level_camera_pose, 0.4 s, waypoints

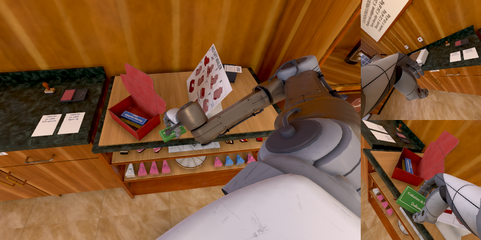R -34 590 441, -2 100 2, -49 -3 87, 53, tips 12 12 134, 25 81 135, 7 81 135, -12 82 131. L -666 322 64, -14 98 16, 65 21 -73, 40, tips 14 -22 134, 25 -79 136, 6 -78 135, -11 -79 132. Base. Head -36 50. Camera 723, 0 76 65, 100 0 0
R492647360498600502451497587053t500500500i500500500m500500500r500500500 L334581266486598516565521427040t500500500i500500500m500500500r500500500 B500500500 E500500

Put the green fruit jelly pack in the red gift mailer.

R463646362499600503484497599038t500516498i499491498m500496499r501497500 L333581266486598517565521427040t499500500i499500500
